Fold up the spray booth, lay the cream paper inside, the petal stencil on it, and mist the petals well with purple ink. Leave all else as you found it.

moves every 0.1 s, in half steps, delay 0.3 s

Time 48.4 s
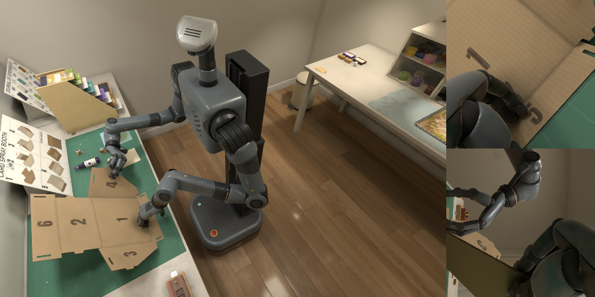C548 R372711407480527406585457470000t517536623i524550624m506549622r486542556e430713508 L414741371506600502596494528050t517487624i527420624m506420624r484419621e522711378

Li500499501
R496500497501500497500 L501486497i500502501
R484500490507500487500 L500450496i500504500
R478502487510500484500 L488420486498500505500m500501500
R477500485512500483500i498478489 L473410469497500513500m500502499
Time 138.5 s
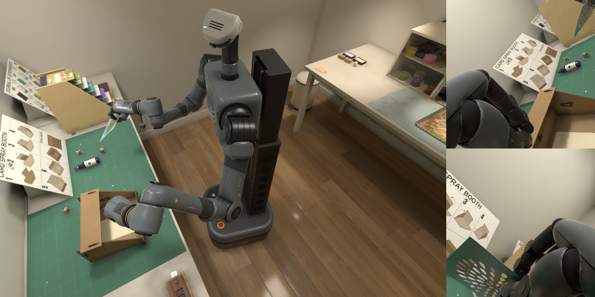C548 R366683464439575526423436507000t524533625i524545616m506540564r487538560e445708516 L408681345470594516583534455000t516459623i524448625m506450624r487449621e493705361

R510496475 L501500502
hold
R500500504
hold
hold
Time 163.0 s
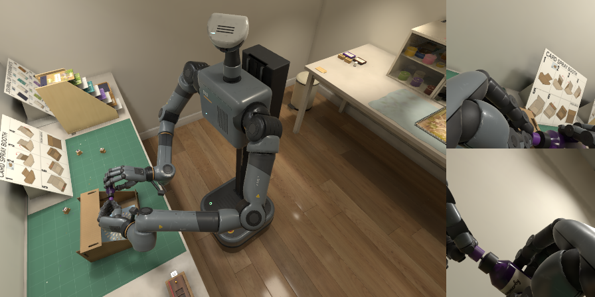C548 R378700384411531467471405489026t515524623i525567624m506567624r486566621e420703491 L384700365465526590593500536000t516460623i524449624m506450624r487449621e512691347

R507498492t507534488i499483494r500495499 L496500518
R504498498499496503500 L502498508
R499498507498496505500 L505498502
R492498520496498506500 L496498515
R488500529496500506500 L485500532
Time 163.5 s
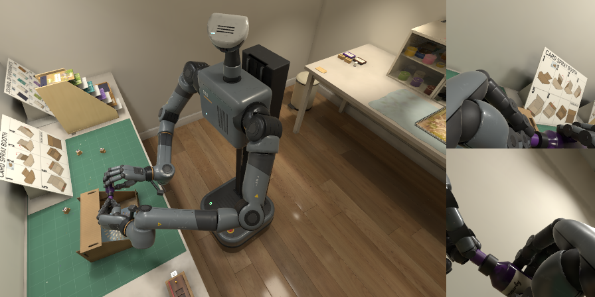C548 R377700385410530467472405489027t515523624i525566624m506567625r486567621e420703492 L384700366465526590593500536000t514459623i524452624m506451624r487452621e512691348

R488500522498500505500 L480502539
L480502537
L485502528
L491502522
L495500521
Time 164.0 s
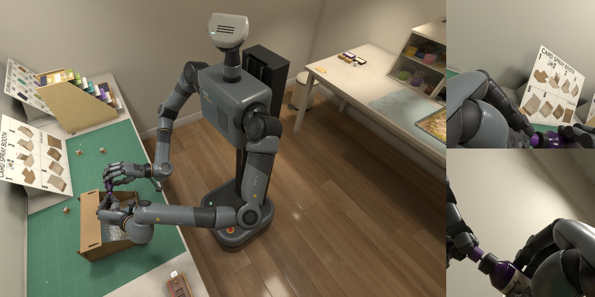C548 R374700391409525467477403491027t515523624i525566624m506567624r486566621e418701497 L380700371465526590593500536000t514459623i524452624m506451624r487453621e510691349

Rt508534487 L496500518
R505498493497496504500 L502498504
R500500496496496509500 L507498492
R492500502493498517500 L498500496
R488502506492498520500 L485502510
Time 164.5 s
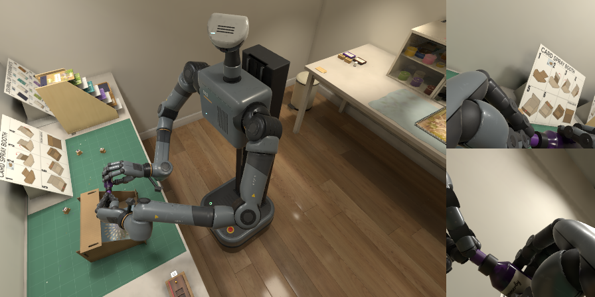C548 R374700391409524467478403491027t516523623i525566624m506567625r486566621e418701497 L380700372465526590593500536000t514459623i524452624m506451624r487453621e509691349

L480504522
R496498500497500504500 L481504530
L488502529
R506496495498498501500 L492500524
L493500521
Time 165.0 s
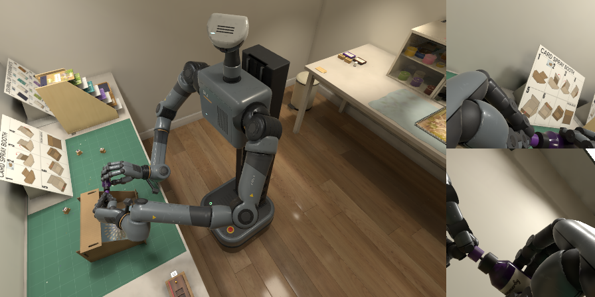C548 R371700393407512466489401495027t516523623i525566624m506567625r486566621e416700497 L377700373465526590593500536000t514459623i524452624m506451624r487453621e507691350

R508498489 L495502516e496496497
R508498485497496504500t509534488 L504500496
R507498479496496509500 L512500476
R503500476495498516500 L508500471
R499502476492498520500 L497502481
